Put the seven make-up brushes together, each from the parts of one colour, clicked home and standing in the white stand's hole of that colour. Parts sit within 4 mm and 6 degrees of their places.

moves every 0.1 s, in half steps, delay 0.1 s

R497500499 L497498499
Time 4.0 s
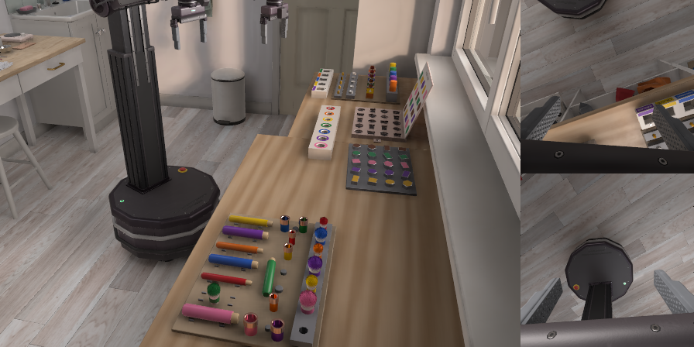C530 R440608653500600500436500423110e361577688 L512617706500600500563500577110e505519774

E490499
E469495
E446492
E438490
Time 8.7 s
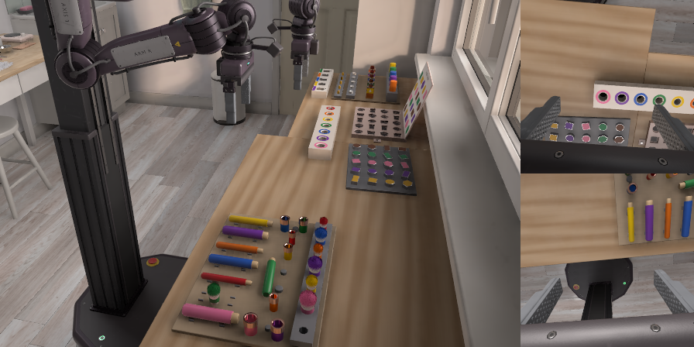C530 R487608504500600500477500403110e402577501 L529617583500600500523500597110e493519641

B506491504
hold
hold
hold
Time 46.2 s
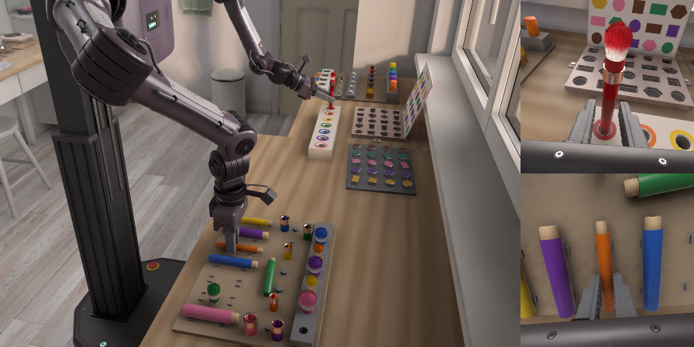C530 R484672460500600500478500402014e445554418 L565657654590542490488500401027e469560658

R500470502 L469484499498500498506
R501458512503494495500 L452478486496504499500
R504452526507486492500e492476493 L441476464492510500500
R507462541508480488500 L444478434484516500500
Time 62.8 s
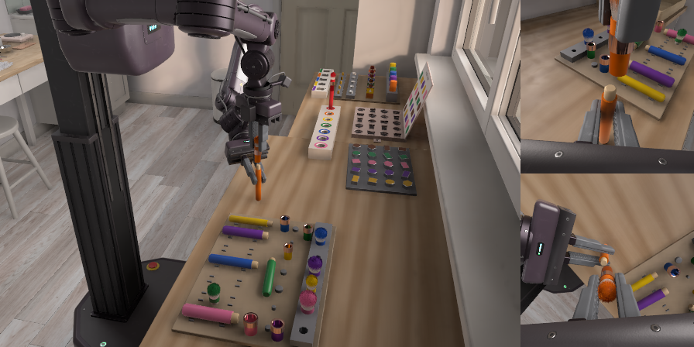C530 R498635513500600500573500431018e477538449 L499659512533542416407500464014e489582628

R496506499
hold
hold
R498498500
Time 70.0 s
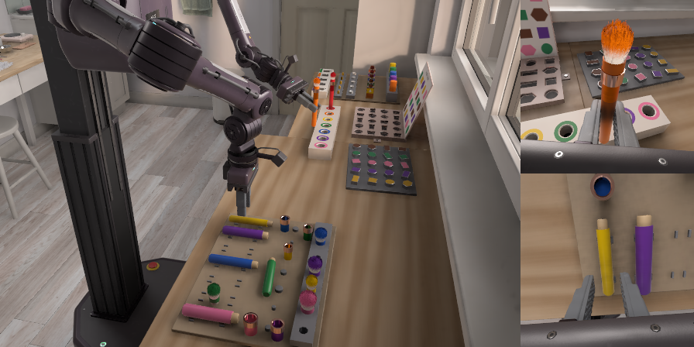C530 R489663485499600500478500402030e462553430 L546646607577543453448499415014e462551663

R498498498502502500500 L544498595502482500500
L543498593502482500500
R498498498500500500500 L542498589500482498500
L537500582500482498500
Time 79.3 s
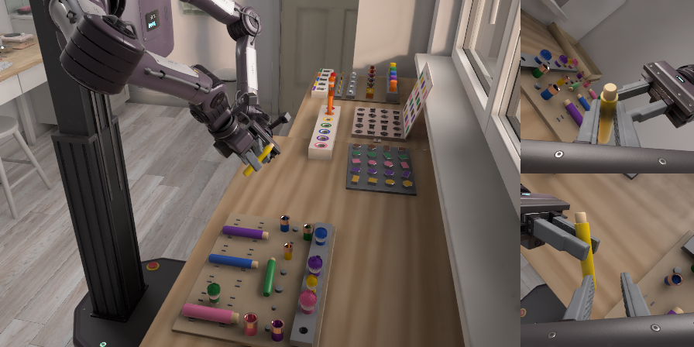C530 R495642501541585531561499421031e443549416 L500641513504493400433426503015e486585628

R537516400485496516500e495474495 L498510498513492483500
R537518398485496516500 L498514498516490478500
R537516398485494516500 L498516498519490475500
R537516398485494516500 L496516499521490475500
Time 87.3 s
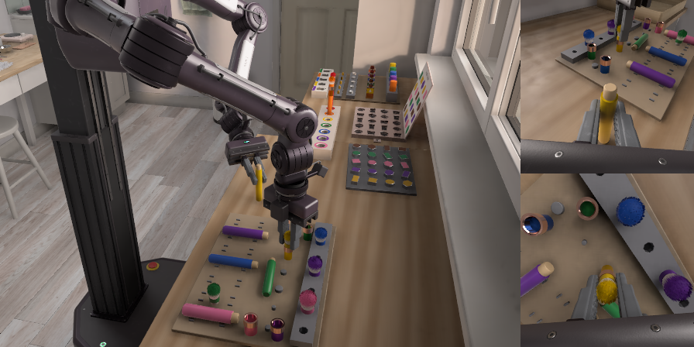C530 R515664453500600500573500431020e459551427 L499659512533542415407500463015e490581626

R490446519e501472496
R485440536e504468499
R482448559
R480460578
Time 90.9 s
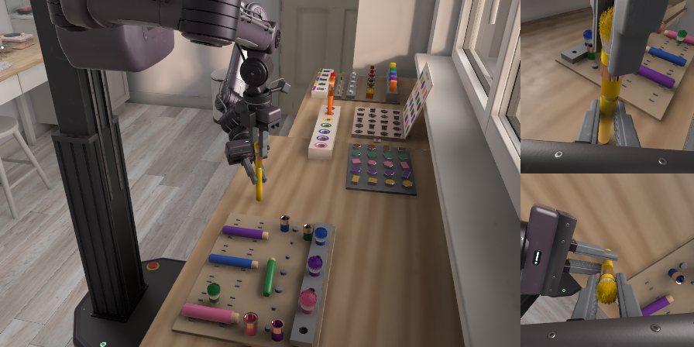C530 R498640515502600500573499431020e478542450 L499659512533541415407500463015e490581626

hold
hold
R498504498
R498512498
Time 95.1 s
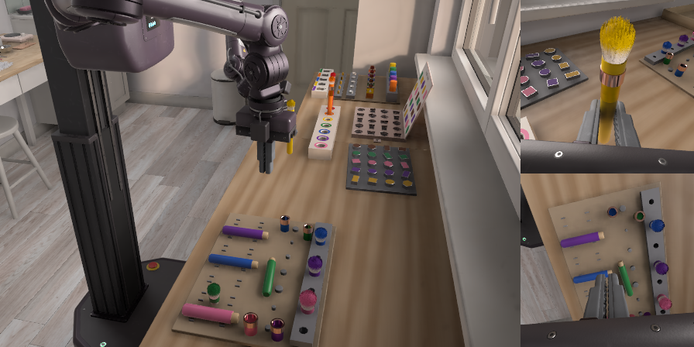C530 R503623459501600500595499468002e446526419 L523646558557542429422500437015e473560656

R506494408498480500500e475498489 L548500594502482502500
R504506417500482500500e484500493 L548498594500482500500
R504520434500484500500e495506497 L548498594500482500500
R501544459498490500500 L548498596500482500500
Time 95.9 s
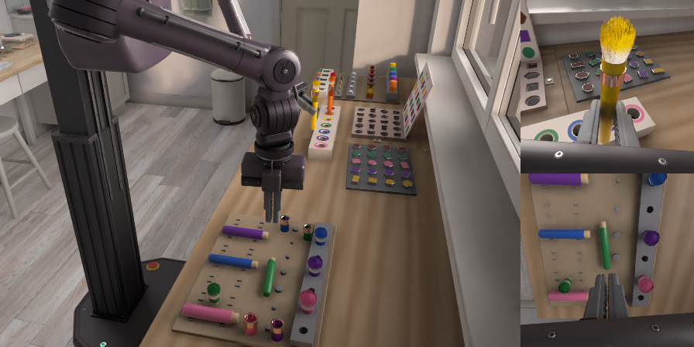C530 R505636434499600500599501487002e442533416 L545646600573543447442499419015e462552663

R498582500 L545498592500482498500
R498582500 L544498587500484498500
R500574500 L537502576500484500500
R498554500 L524506552502488500500
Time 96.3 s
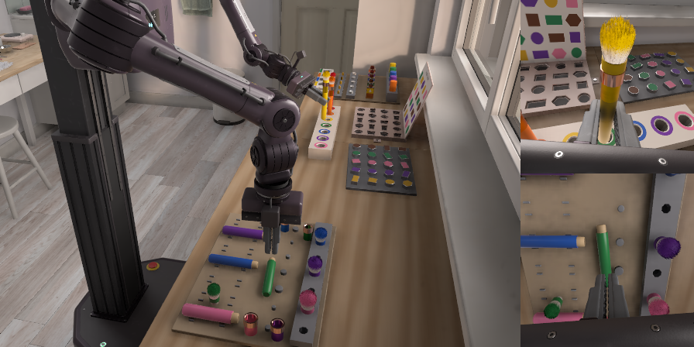C530 R505655434499600499599501487002e446543418 L555646620580542457453500412015e462552663

R498532500 L512504528
R498516498 L505500511500498498500
hold
hold
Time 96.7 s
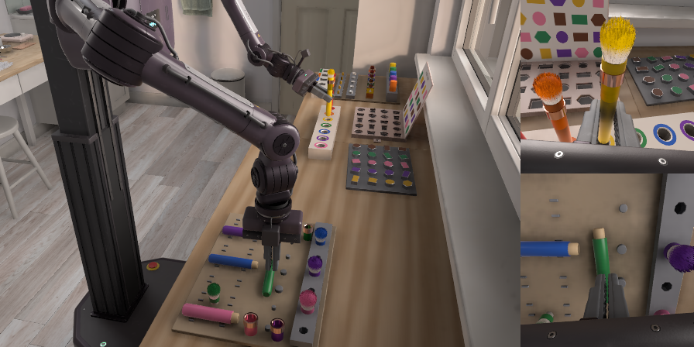C530 R505664434499600499599500487002e449547419 L560647628582542462458500409015e463553662

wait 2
L498498498
L497498497
hold
L497498497
hold
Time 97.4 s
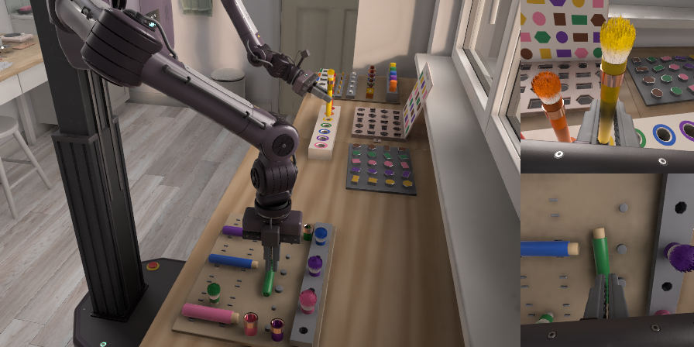C530 R505664434500600499599500487002e449547419 L559647628583542462458500409015e463553662

hold
hold
R498502500
R498506500502500500500
R498512500
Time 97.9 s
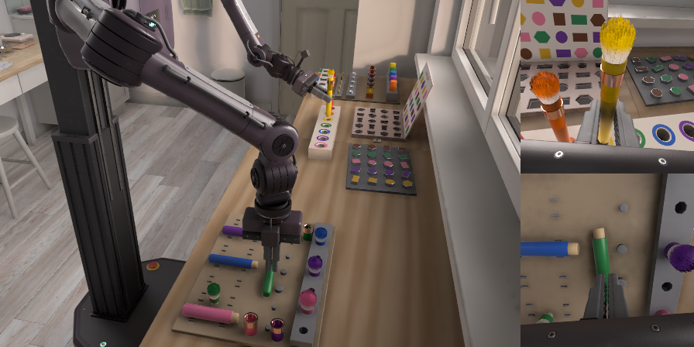C530 R505664434500600499599500487002e449547419 L559647628583542462458500409015e463553662

R498514498502498498500
R498514498
R498514498
R498510500
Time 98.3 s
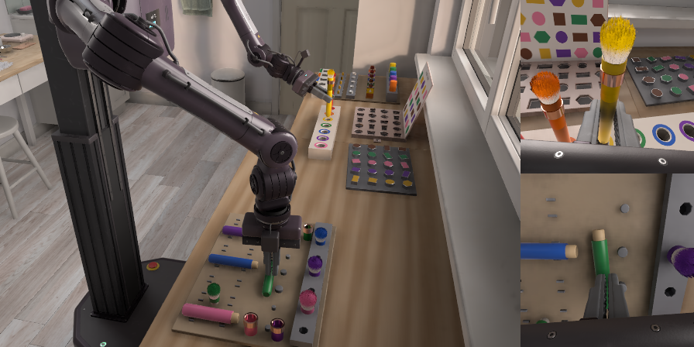C530 R505667434501600501599500488002e449549420 L559647628583542462458500409015e463553662

R498504500
hold
R496502499
R490502500
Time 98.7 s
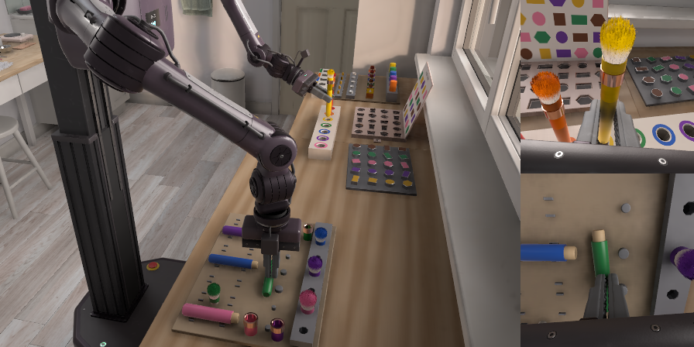C530 R505668434501600500599500488002e449550420 L559647628583542462458500409015e463553662

R482502502
R478502503
R480502502
R480502502
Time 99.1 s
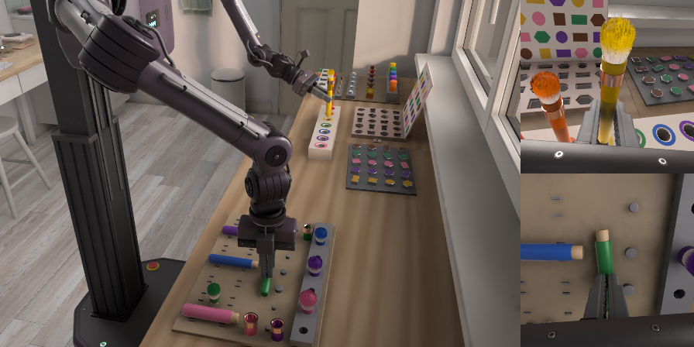C530 R502668434501600500599499488002e447550419 L559647628583542462458500409015e463553662

R482502502
R486502501
Re496510499
Le506496499
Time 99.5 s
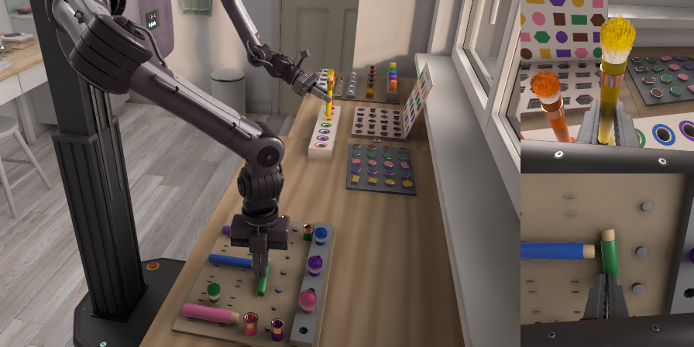C530 R499668435501600500599499488002e445549417 L559647628583542462458500409015e463553662

hold
R496500499
R496498499
R496492499
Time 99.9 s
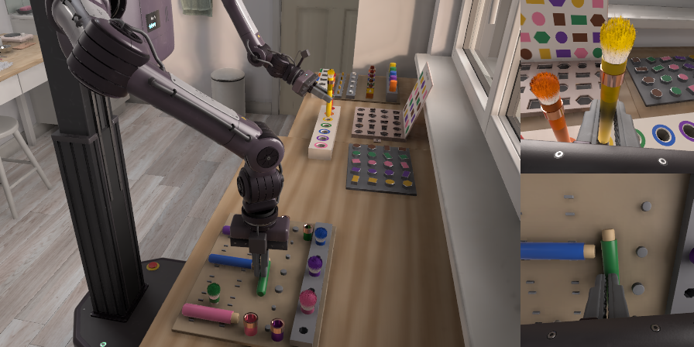C530 R499668435501600500599499488002e444550417 L559647628583542462458500409015e464553662

R498486500500500500523
R501482496
R502482491
R503486487
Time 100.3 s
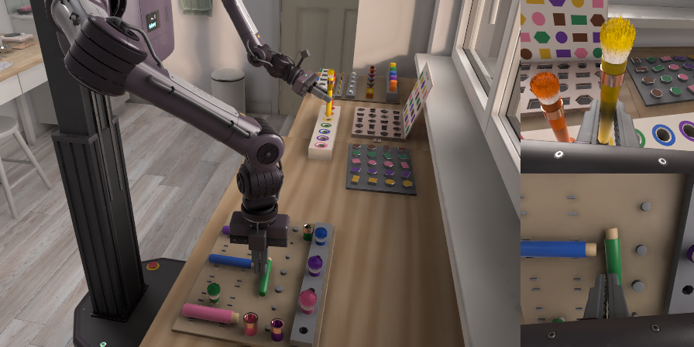C530 R499666434501600500599499488002e443549416 L559647628583542462458500409015e464553662

R503492487
R500496492
hold
R498498498
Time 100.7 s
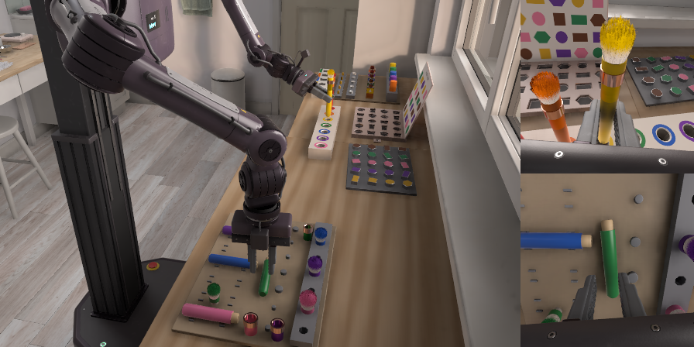C530 R500664432500600500599500488025e443549416 L559647628583542462458500409015e464553662

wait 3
R498500500500500500481
R500502502
R501502504
R501502506
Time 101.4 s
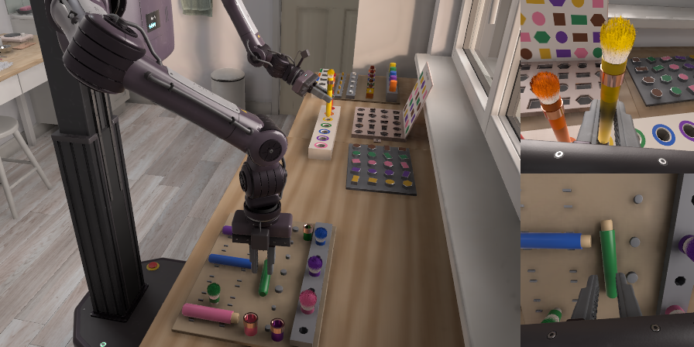C530 R501664432500600500599500488013e443549416 L559647628583542462458500409015e464553662

R501504506
R503504503500502500500
R503504503
R501504504
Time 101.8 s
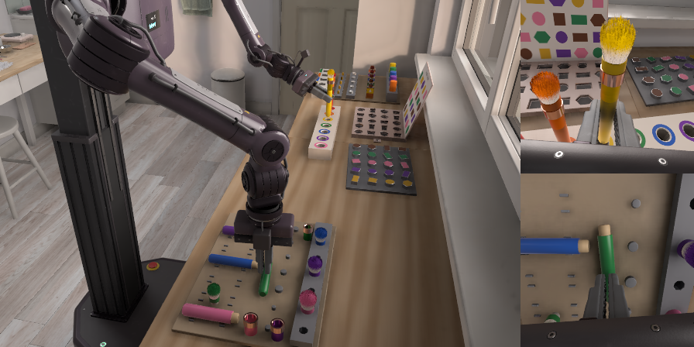C530 R502665433500600500599500487003e444549417 L559647628583542462458500409015e464553662

R501506504
R500508502
R500512500
R498512500
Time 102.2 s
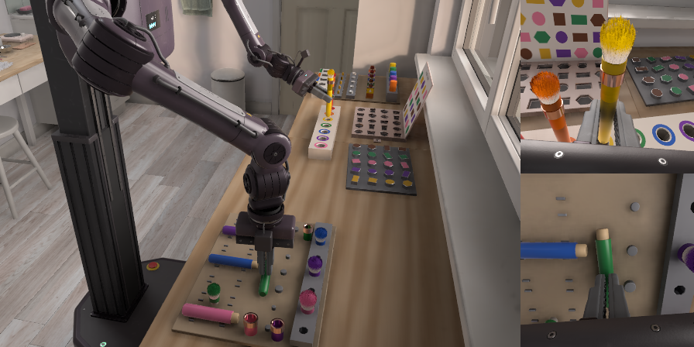C530 R502667434500600500599500487003e445550418 L559647628583542462458500409015e464553662

R498508500
R498504498
hold
R496502499
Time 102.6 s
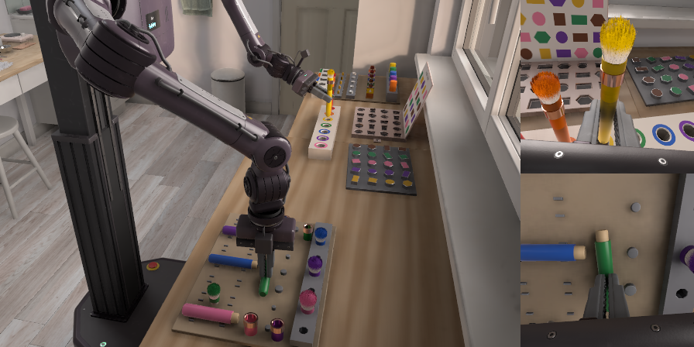C530 R502668434500600500599500487003e446551418 L559647628583542462458500409015e464553662

R492502500
R488502501
R490502500
hold
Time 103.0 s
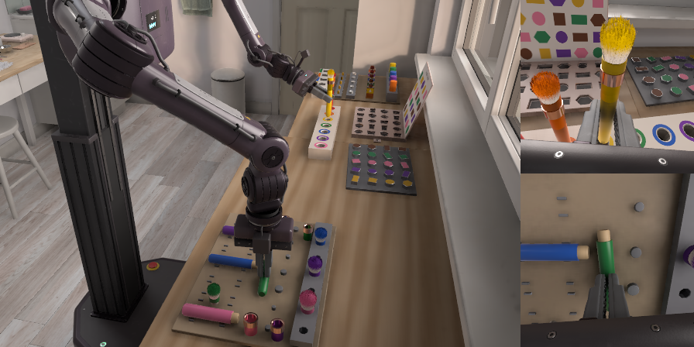C530 R501668434500600500599500487003e445551418 L559647628583542462458500409015e464553662

R496502499
hold
hold
R496498499
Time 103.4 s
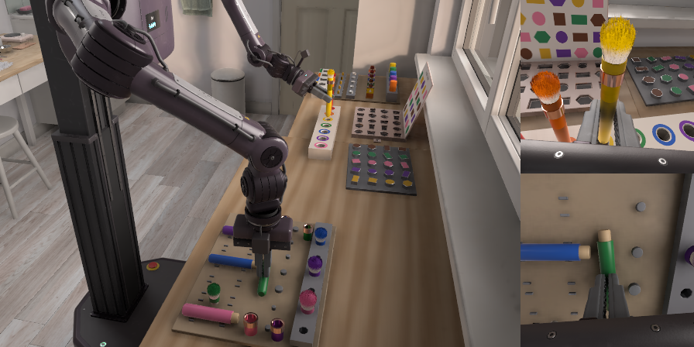C530 R501668434500600500599500487003e445551418 L559647628583542462458500409015e464553662

R496494499
R498488498500500500521
R499482494
R498482492
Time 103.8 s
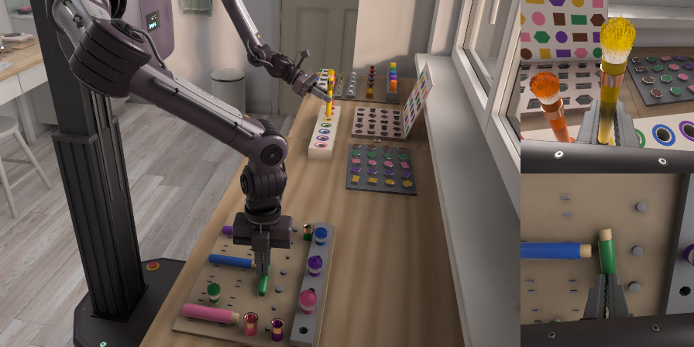C530 R501667434500600500599500487003e445551417 L559647628583542462458500409015e464553662

R500486490
R499490488
R498494490
hold
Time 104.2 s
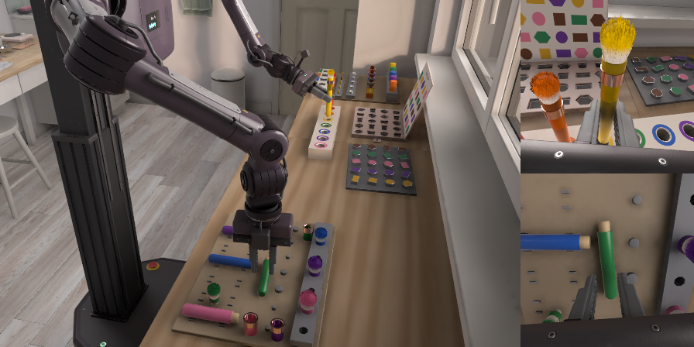C530 R501664432500600500599500487024e443549416 L559647628583542462458500409015e464553662

hold
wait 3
R500508500 L498504500
R500518500500498500500 L498510500
R500526500 L498518500
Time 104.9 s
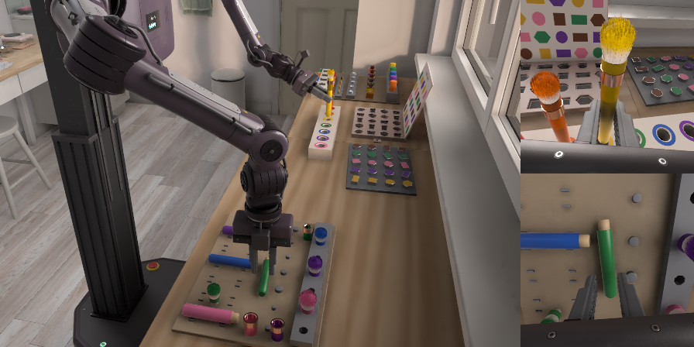C530 R501665432500600500599500487024e443549417 L559647628583542462458500409015e464553662

R500530500 L498524500
R498526498 L498528500502500502500
R498518498500500500500 L498528500
R498508500 L498520500
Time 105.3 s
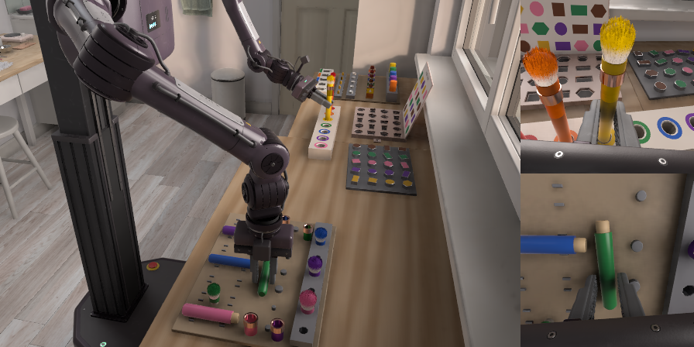C530 R501671432500600500599500488024e446553418 L559653628582542462458500409015e467557660

L498514498
L498506498
hold
hold
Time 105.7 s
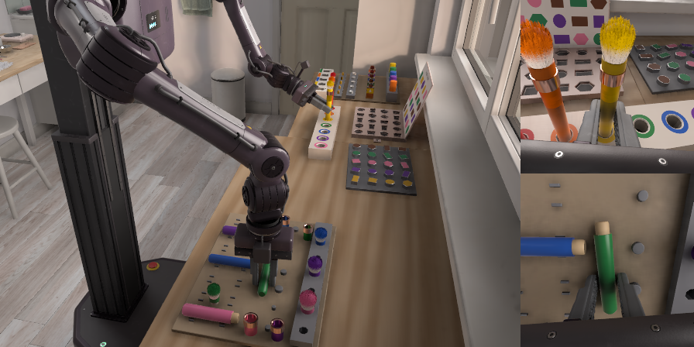C530 R501672432500600500599500488024e446553419 L559657628582543462458500409015e469560658

R498500498500500500476 L498498500500500498515
hold
hold
hold
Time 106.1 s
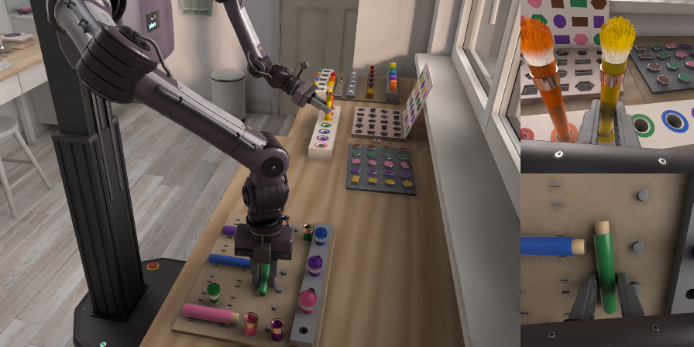C530 R501672432500600500599500488021e446553419 L559657628583542462458501409015e469560658

hold
hold
R498496498 L496496501
R498484500e504488501 L485492505
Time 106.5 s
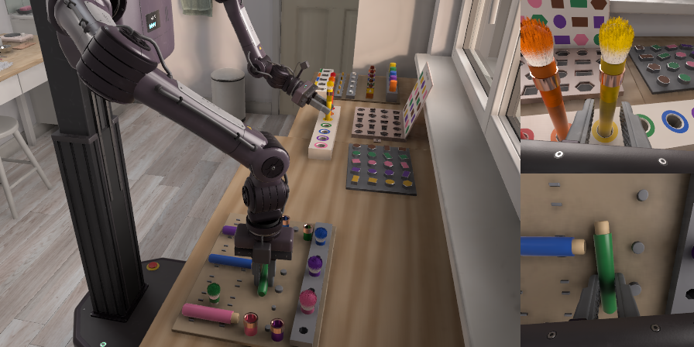C530 R501672432500600500599500488017e446553419 L559657628583542462458501409030e469560658

R499470504500502498500 L471486507498500500506
R497458521503506495500 L454478494494504501500
R495454540507512492500 L441474476490508502500
R493460563510518490500 L443478445482514502500
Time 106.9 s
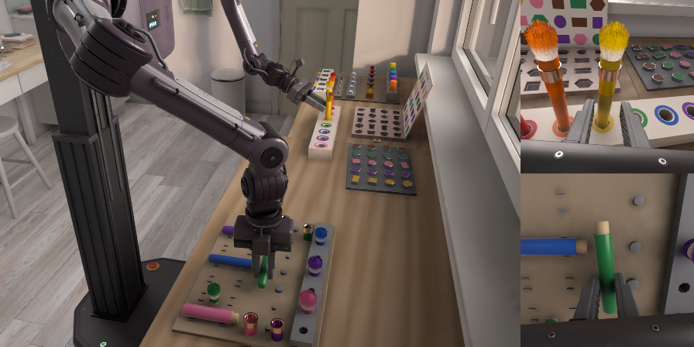C530 R501666434501600501599499485017e444550417 L554654629582542461457498410036e466557661

R492472582511524487500 L448486415474518504500
R494480592513526487500 L453490398473522506500
R494482593515526486500e489506496 L454490393473522506500
R492482594518526488500e493504497 L452488394473522508500
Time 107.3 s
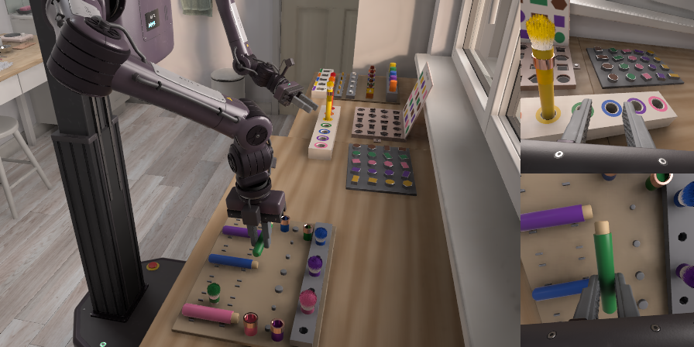C530 R500659451511599508595492469017e438549414 L542651612574536444447482417036e464556662

R492480594520526487500e494508499 L450488394473524508500
R490480594520526487500 L450488396473524508500
R490480594520526487500 L450490396475524510500
R492480594520526487500 L452488396475524510500e532524477
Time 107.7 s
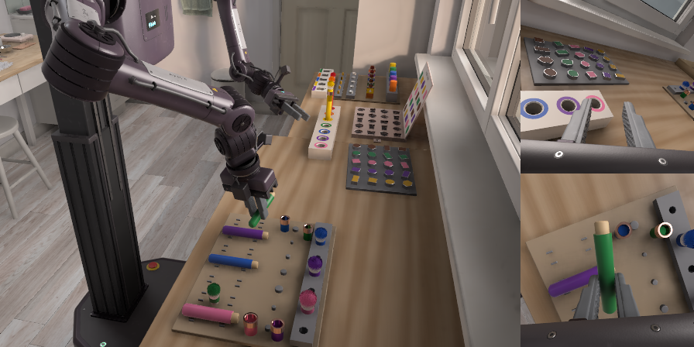C530 R499655472523596518585489449017e436551414 L532649589561527425435463434036e467560659

R492480594520524489500 L450488396476524511500
R492480594521524491500e521518510 L451488398476526511500
R492480594523524491500e523520513 L451488400478526511500
R491480590523522491500 L451488400478526513500
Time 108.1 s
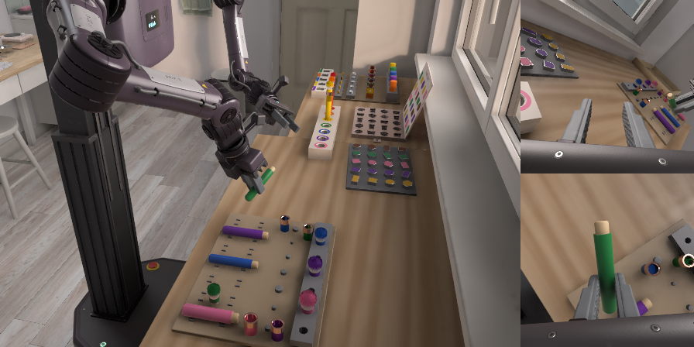C530 R497651493535590526572492432017e438555415 L521646566544516411429446455036e473566654

R491480580521520491500 L449488399480526513500
R493486559515514495500 L449488399480528513500
R494490538509508496500 L449486401480528513500
R498494517505504497500 L451488407482526512500
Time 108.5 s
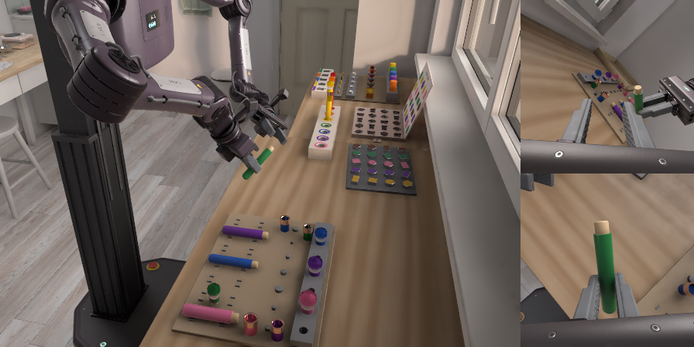C530 R496647510544583533561499421017e442561418 L510644543524504403428434480036e479574646

L457490415486524511500e527532447
L465492434490520508500
L479494460493512506500
R498500500 L488498482
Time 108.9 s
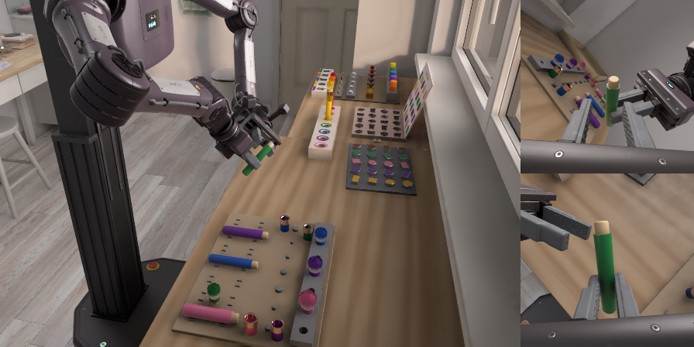C530 R496647513546582534560500420017e442562419 L501642525506494400432427501036e484581635

hold
hold
hold
hold
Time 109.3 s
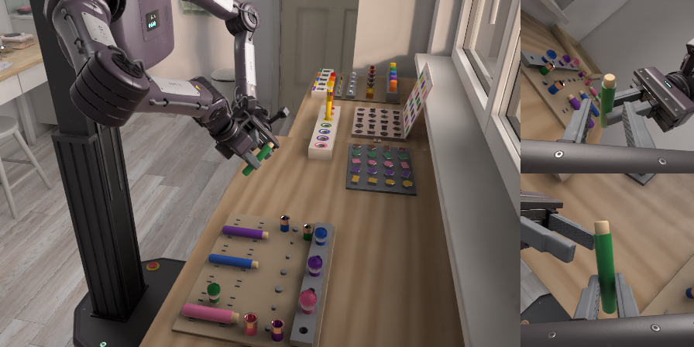C530 R496647513546582534560500420017e442562419 L500642522504493400433426503036e484582634

hold
hold
L498498502
hold
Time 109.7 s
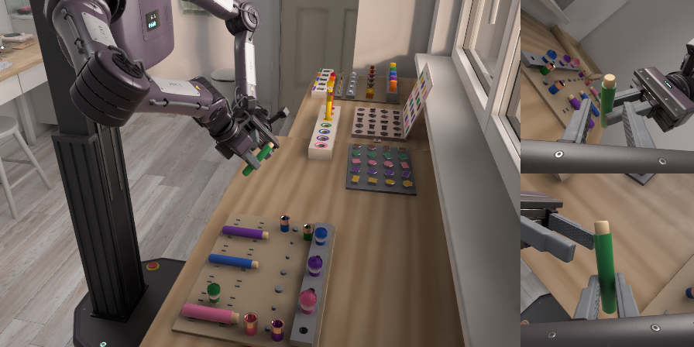C530 R496647513546582534560500420017e442562419 L500642522504493400433426503036e484582634

hold
hold
hold
hold
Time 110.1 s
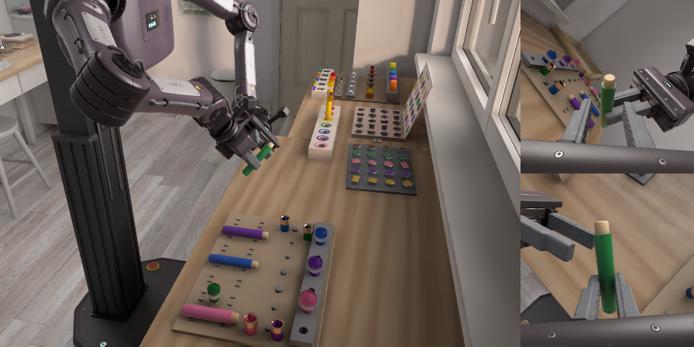C530 R496647513546582534560500420017e442562419 L500642523504493400433426503036e484582634

hold
hold
hold
hold
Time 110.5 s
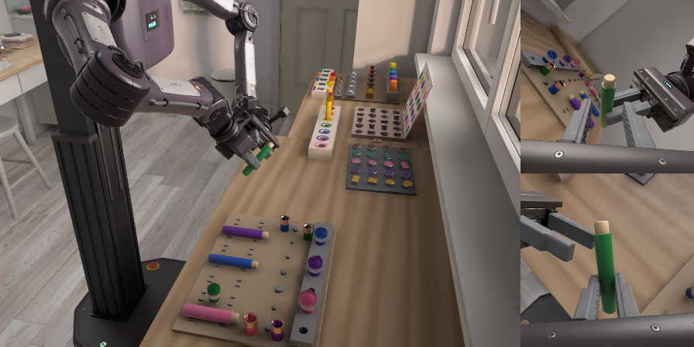C530 R496647513546582534560500420017e442562419 L500642523504493400433426503036e484582634

hold
L498498490
L497498478500502500500
L499498467
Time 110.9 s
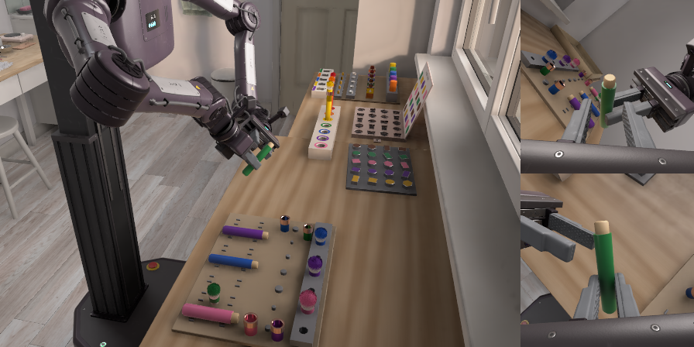C530 R496647513546582534560500420017e442562419 L500642522504493400433426503036e484582633

L500496461
L498496466
L499498478
L500498490
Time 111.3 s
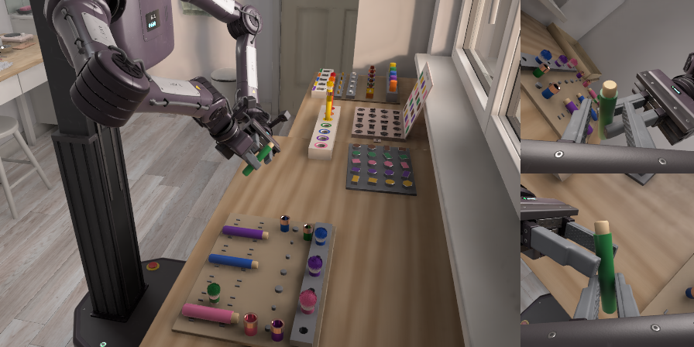C530 R496647513546582534560500420017e442562419 L500641514503493400433426503036e486584629

hold
L498498500
L498498500500500500464
hold
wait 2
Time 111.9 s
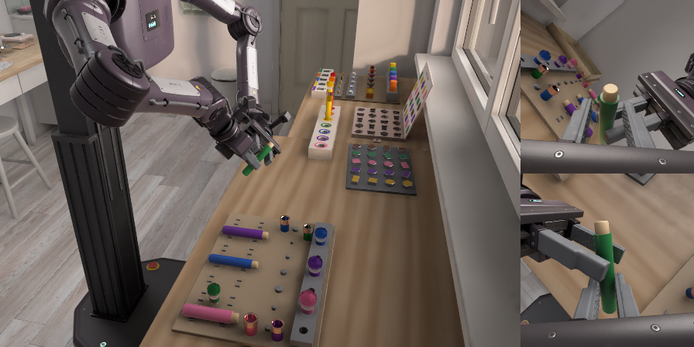C530 R496647513546582534560500420017e442562419 L500641513503493400433426503036e486584628

hold
hold
hold
hold
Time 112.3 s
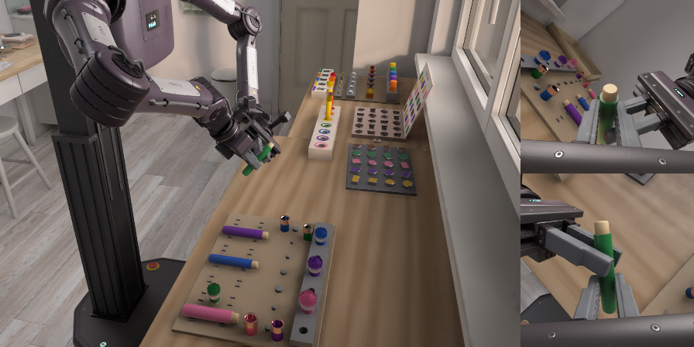C530 R496647513546582534560500420017e442562419 L500641513503493400433426503017e486584628

R498498500500500500516
hold
hold
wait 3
R498498498
